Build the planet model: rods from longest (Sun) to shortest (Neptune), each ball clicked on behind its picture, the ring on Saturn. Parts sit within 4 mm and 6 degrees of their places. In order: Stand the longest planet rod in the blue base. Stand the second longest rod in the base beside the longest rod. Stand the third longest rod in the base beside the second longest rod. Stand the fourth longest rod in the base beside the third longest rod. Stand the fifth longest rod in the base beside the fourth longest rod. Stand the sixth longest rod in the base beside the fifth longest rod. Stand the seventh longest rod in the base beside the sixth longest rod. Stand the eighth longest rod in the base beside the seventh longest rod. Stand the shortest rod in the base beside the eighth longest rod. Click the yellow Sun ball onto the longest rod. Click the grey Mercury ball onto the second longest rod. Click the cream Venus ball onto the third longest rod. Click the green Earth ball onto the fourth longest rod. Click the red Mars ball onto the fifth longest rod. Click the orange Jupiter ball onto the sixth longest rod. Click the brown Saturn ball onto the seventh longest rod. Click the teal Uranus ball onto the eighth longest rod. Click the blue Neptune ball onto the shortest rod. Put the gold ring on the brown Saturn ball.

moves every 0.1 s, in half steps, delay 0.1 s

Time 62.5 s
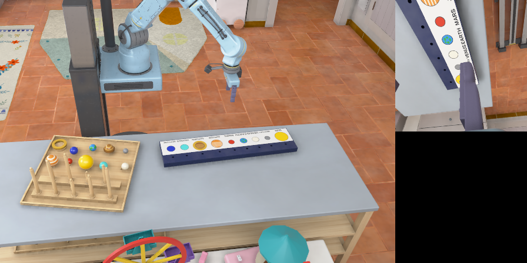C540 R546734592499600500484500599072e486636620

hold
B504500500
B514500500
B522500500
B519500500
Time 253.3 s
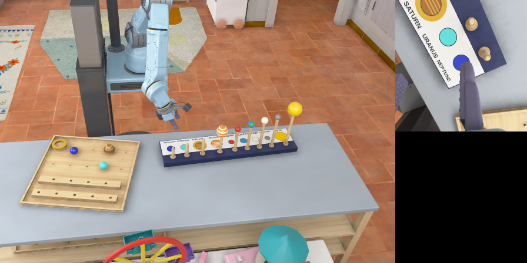C540 R490761558542591498495500400061e471644599

R396526493
R396524493
R397524492
R394526492
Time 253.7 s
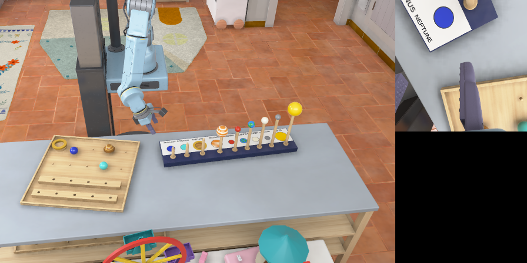C540 R467766556542591498495500400061e456647592

R394526492
R394524492
R396524493
R396526493
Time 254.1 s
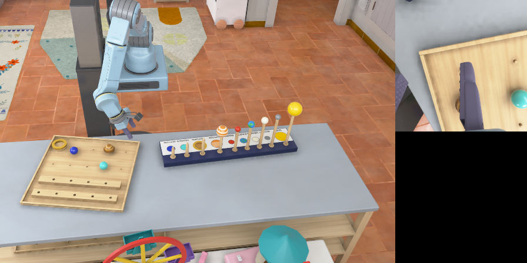C540 R444772554542591498495500400061e443653587

R398530494e432536483
R408532493e436538485
R431536494e451538484
R456540496e467538484
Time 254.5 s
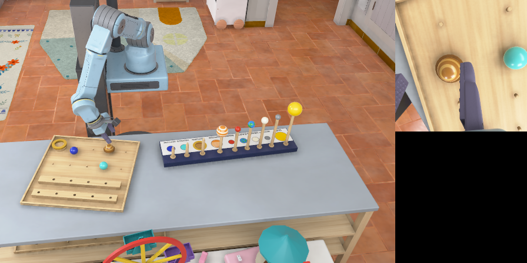C540 R424779552542591498495500400061e429661583

R482530497e482526489
R494512500e495508497
hold
hold
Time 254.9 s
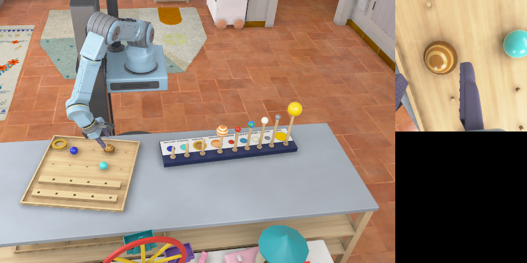C540 R422783552542591498495500400061e427665582

R510526502
R520550504
R515554502
R508544503
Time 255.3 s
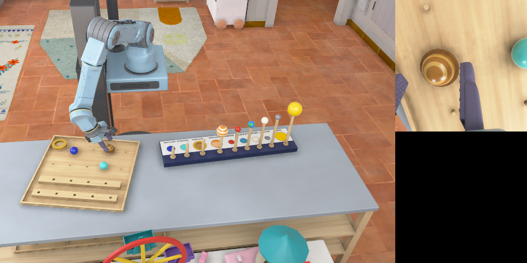C540 R424790553542591498495500400061e427669580

R502528506
R501516507
R500506506
hold
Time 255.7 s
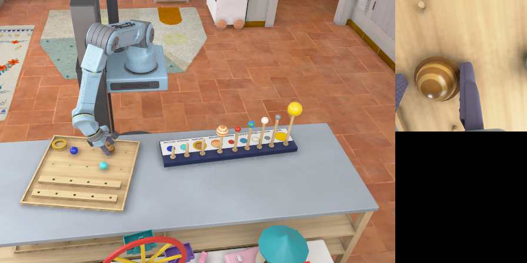C540 R425795554542591498495500400061e425674578

hold
R500500500501500502460
R500500500501500502460
R500500500500500500460
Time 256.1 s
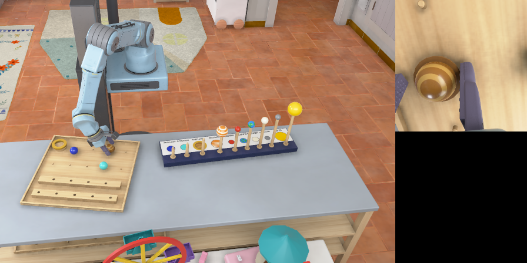C540 R425795554542591498495500400054e426674578

R500500500500500500460
R500500500500500500490
R500500500500500500490
R500500500500500500490
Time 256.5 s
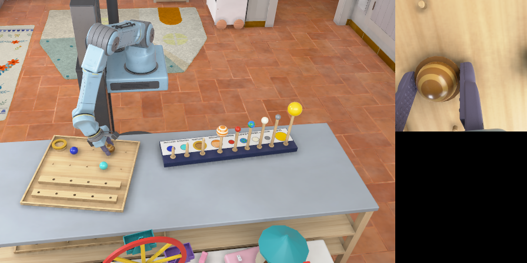C540 R425795554542591498495500400046e426674578

hold
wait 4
R500482500
R506460500
R530444500
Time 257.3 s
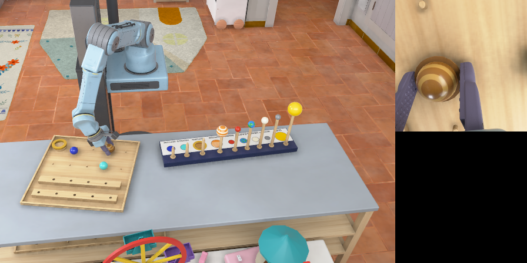C540 R425794554542591498495500400046e426673578

R557444498
R584448495
R600458495
R609466494
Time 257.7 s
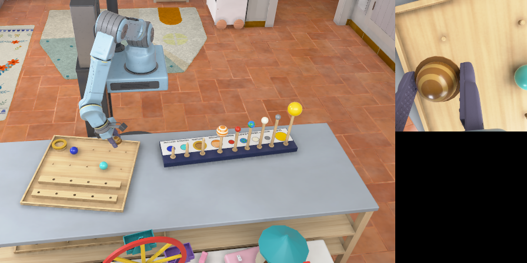C540 R436782554542591498495500400046e436662582

R608468496e563470517
R608468496500500497500e563472520
R609468494e569474521
R608470496e569478524
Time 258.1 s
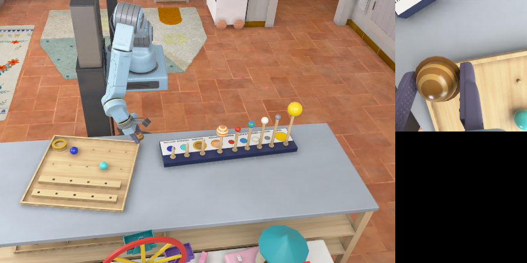C540 R462774553542591498495500400046e455654587

R608468496e569478527
R608468496e570482529
R609468494e569484530
R609468494
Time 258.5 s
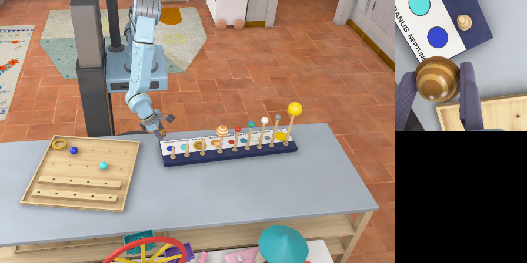C540 R483768552542591498495500400046e467650592

R606470497
R605476495
R595484496
R577502496
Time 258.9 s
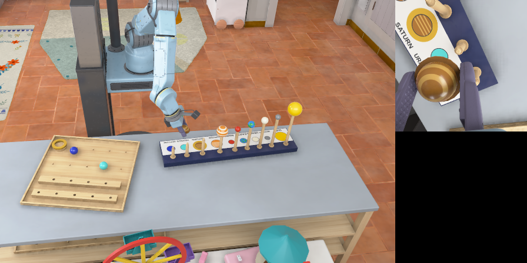C540 R509761551542591498495500400046e484649600

R551518498
R524516497
hold
hold
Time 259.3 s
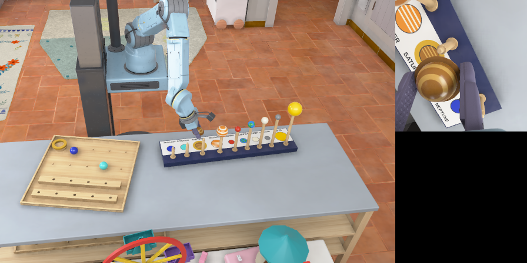C540 R518764551542591498495500400046e489652600

R500500500
R506502500
R524510500
R540520500
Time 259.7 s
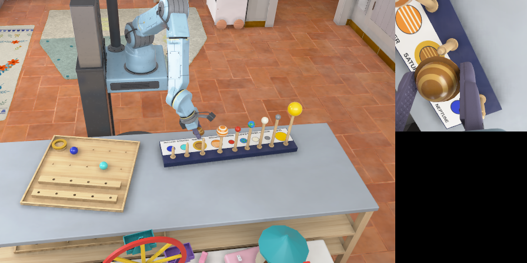C540 R519764551542591498495500400046e489652600

R530522500
R508518501
R499518498
R500518500
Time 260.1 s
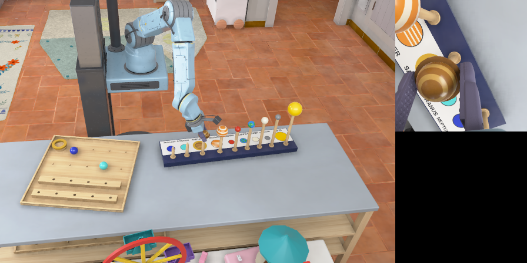C540 R524768551542591498495500400046e493656599

R500512500
hold
hold
R501500502500500500511
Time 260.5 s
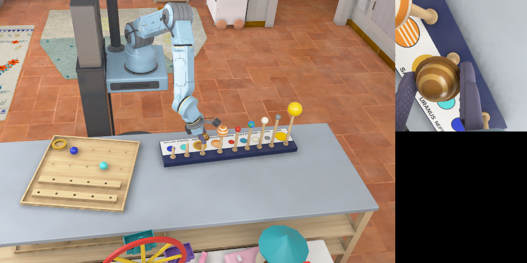C540 R524771551542591498495500400046e493658597

hold
R500500500
hold
R500498500500500503500
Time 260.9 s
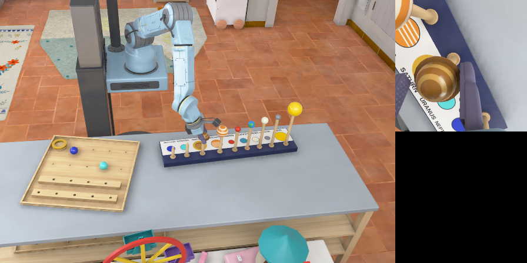C540 R524771551542591498495500400057e493658598

R496482498500500516500
R492464497501500528500
R495458510502500536500
R500464524502500538500
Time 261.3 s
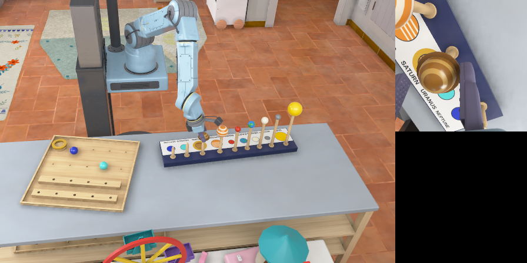C540 R523766551529596499496500400057e502655607

R503478534502500538500
R502494536501500534500
R501510523500500521500
R499520508
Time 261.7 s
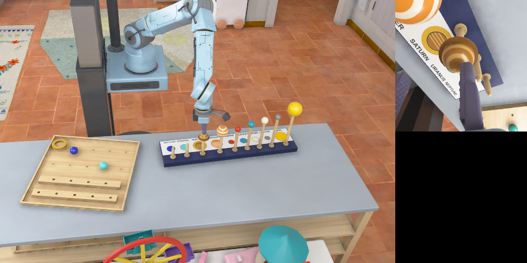C540 R523762557506600500496500400057e513656617

R499526498
R498530501
R500534503501500502500
R500532503
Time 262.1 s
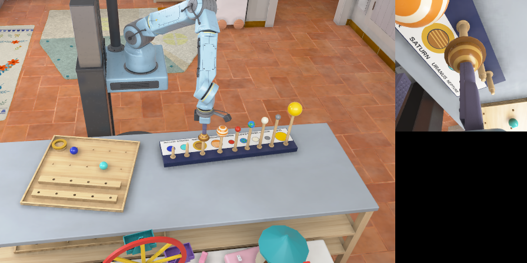C540 R523764558502600499496499400057e515658618

R500514503
R500494503
R500490503
hold
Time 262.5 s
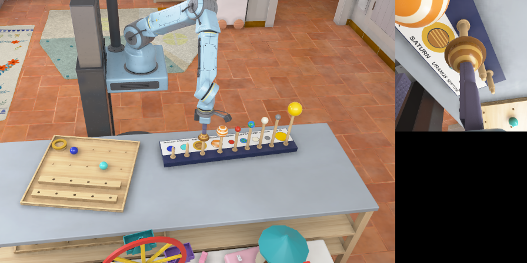C540 R523763558501600500495500400057e515658619

hold
hold
hold
hold
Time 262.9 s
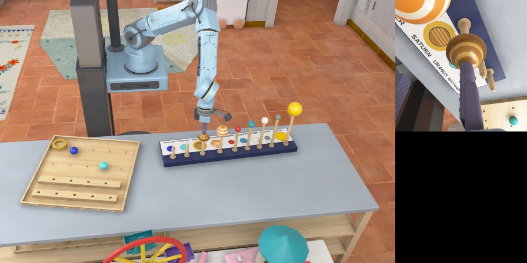C540 R523762558502600500496500400057e515657619

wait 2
R502492499501500486500
R500484497499500472489
R481474490498500464500
R463474488498500464500
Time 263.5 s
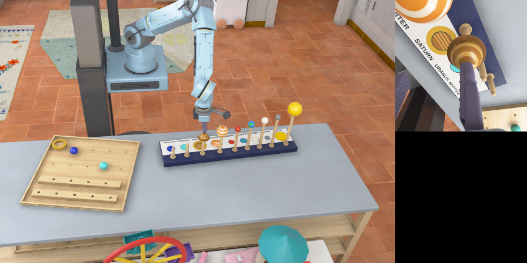C540 R523760558515599499496500400055e505651614

R437486480498500464500
R419502478498500467500
R408512474499500477500
R401518472499500487500
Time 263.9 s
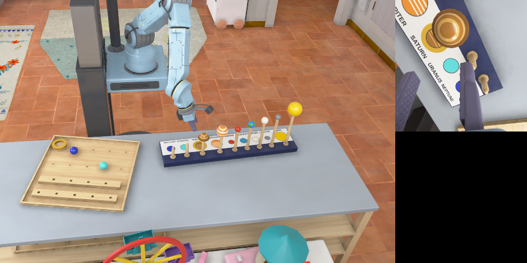C540 R511758554537593498495500400046e488646605

R401522472
R401524472
R398522472
R397522474
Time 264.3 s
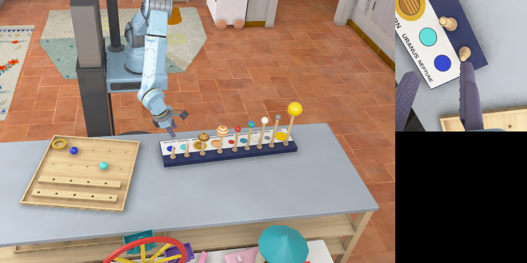C540 R487763547543590498495500400046e470650593

R398522475
R402522474
R401522472
R401520472
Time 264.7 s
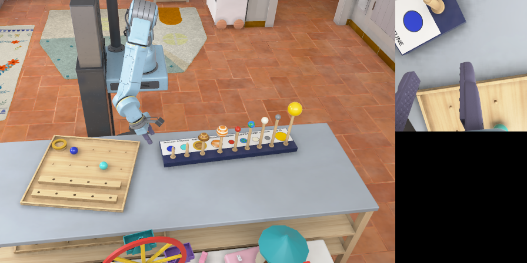C540 R465767541543590498495500400046e457656586

R400522474
R400522474
R401522472
R401522472
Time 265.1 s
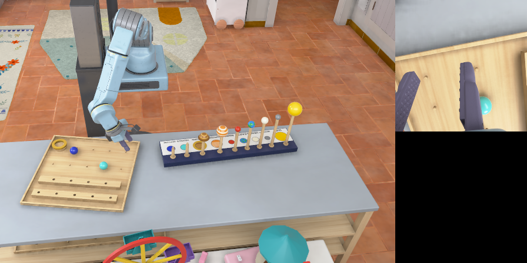C540 R443772535543590498495500400046e444664580

R407524476
R415530479
R436536482
R463538488
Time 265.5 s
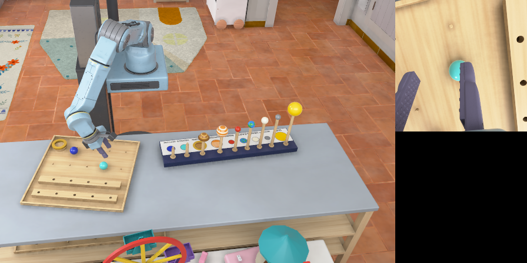C540 R425777530543590498496500400046e435671577

R485526495
hold
hold
hold
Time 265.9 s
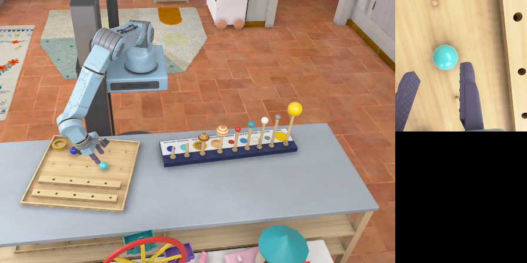C540 R420783528543590498495500400046e431677575

R511526501
R520550504501500502500
R517554504
R508542503
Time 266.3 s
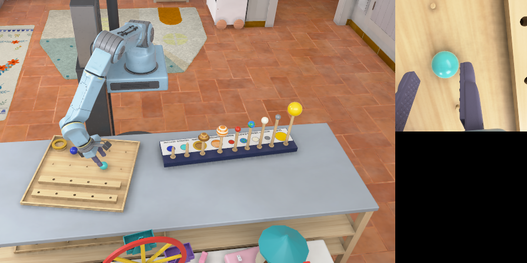C540 R423790529542591499495500400046e432683573

R501528504
R501516507
R500506506
hold
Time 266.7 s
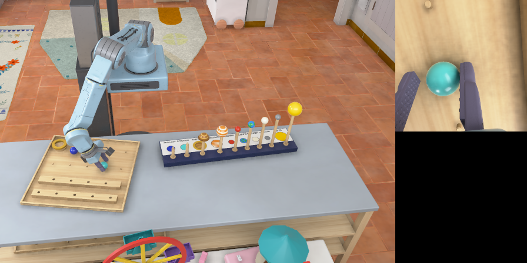C540 R424795530542591498495500400046e431685573

hold
R501500502500500500460
R501500502500500500460
R500500500500500500460
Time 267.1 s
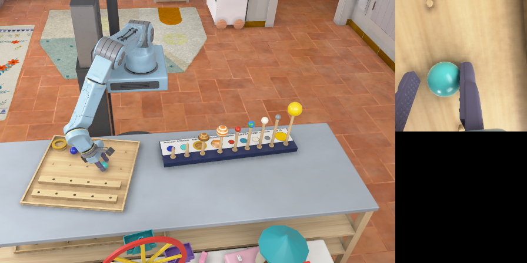C540 R424795530542591498495500400046e431685573

hold
hold
hold
R500500500500500500463
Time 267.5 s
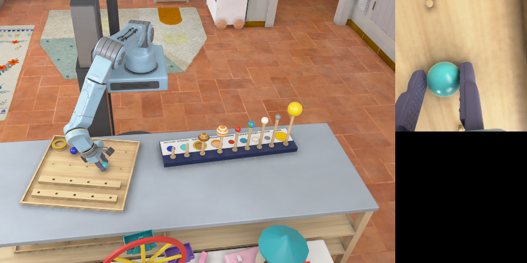C540 R424795530542591498495500400032e431685573

hold
hold
hold
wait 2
R500480500
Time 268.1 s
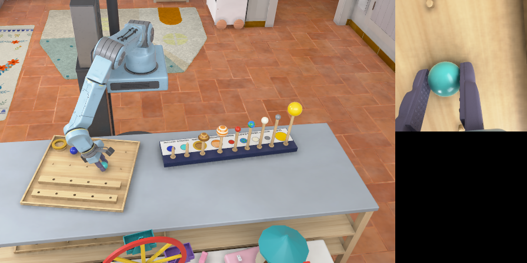C540 R424795530542591498495500400031e431685573

R506460500
R529446506e517446517
R556444512e533438519
R581450519
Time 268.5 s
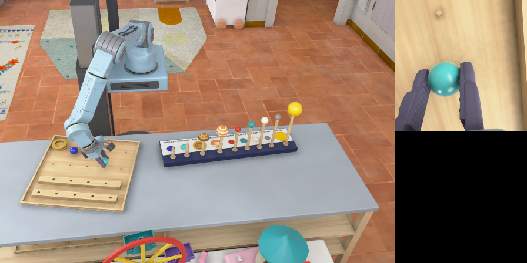C540 R428786531542591498495500400031e436674576

R599460522
R606466524
R603468524
R603470524
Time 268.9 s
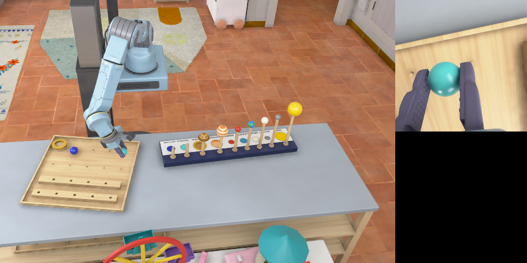C540 R446778536542591498495500400031e446666579

R606470524
R605470522
R606468524
R606470524
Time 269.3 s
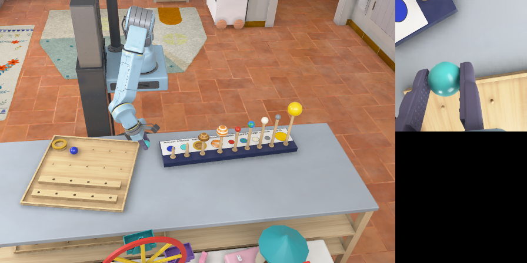C540 R472771542542591498495500400031e465656587

R606472524
R599476522499500498500
R592484520
R574502515
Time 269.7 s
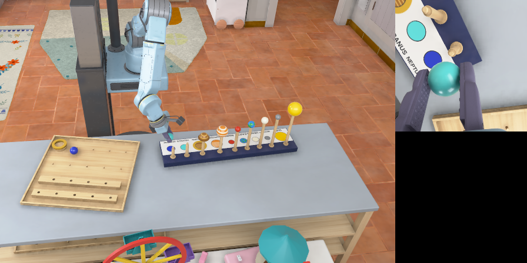C540 R492765546542591498495500400031e475652593

R550518509
R524516503
hold
hold
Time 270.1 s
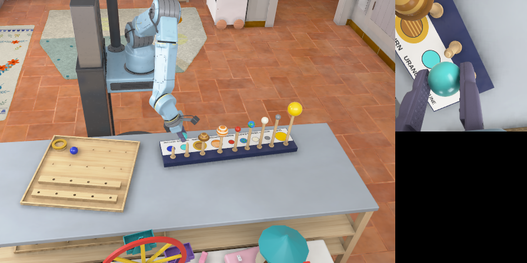C540 R504767549542591498495500400031e482653595

R500500500
R503502500
R517510501
R528518502
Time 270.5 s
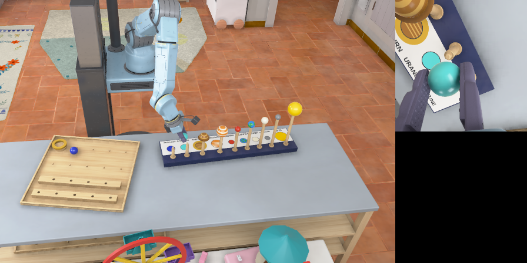C540 R504768549542591498495500400031e482653595

R521520500
R507518499e499512490
R500518500e492510488
R500518500
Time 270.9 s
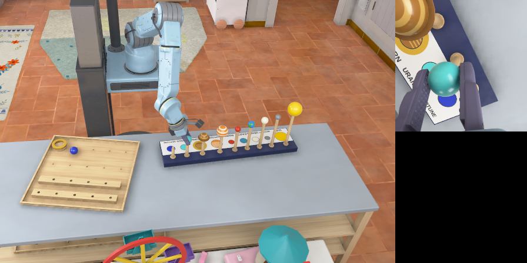C540 R508772549542591498495500400031e484657593

R499512498
R500504500
hold
hold
R500500500500500500511
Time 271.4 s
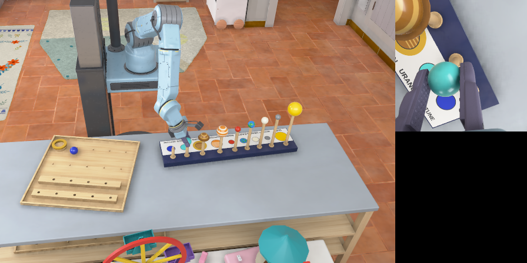C540 R508774549542591498495500400031e483658592

hold
hold
hold
R500498500500500503500
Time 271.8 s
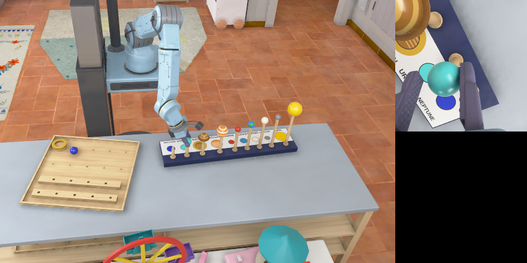C540 R508774549542591498495500400043e483658592

R496486498500500516500
R492472497502500530500
R495466504502500536500
R499470514503500537500
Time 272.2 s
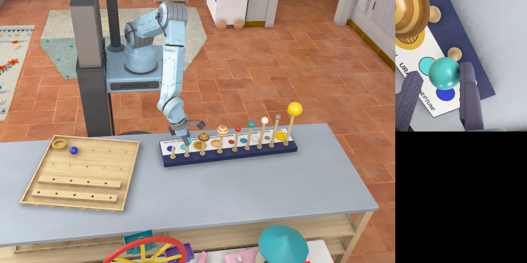C540 R507770549528596499496500400043e494656600

R501480526502500538500
R501496531501500534500
R501510523500500521500
R499518508
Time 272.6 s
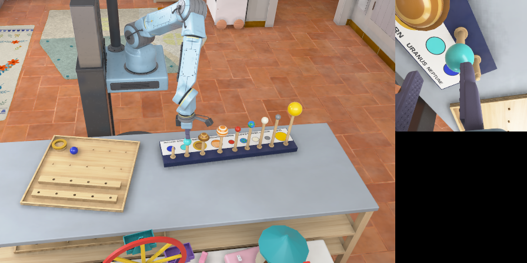C540 R507767554504600500496500400043e508657611

R498524501
R500528500
R501532502
R501530504
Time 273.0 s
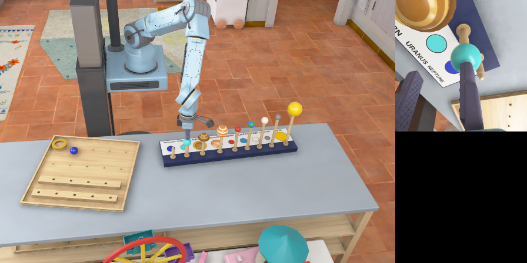C540 R506769554502600499495499400043e509658610

R501512504504500502500
R501492504
R501488502
hold
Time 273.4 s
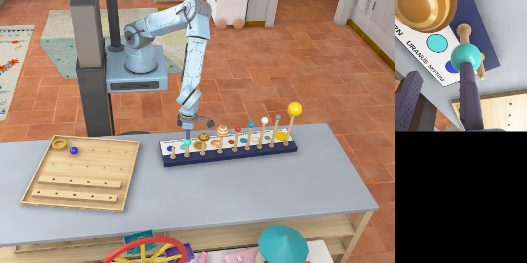C540 R507768554501600500495500400043e509658611

hold
hold
R503492500500500484500
R502484499499500472504
